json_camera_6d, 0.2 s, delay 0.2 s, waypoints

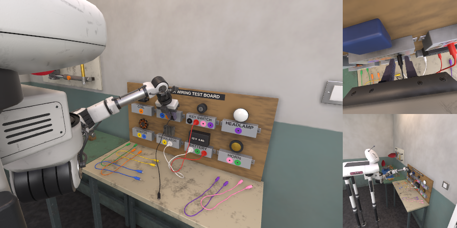R 3 14 946, 25 65 72, 87 17 -46, 26. Base. Camera 563, 3 -95 -30
{"arm": {"position": [0.003, 0.014, 0.946], "rotation": [0.421, -0.741, 0.523, 0.872, 0.172, -0.458], "gripper": 0.026}, "base": [0.000, 0.000, 0.000]}

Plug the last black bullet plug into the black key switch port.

{"arm": {"position": [-0.016, 0.000, 0.900], "rotation": [0.419, -0.746, 0.517, 0.872, 0.174, -0.457], "gripper": 0.026}, "base": [0.000, 0.000, 0.000]}
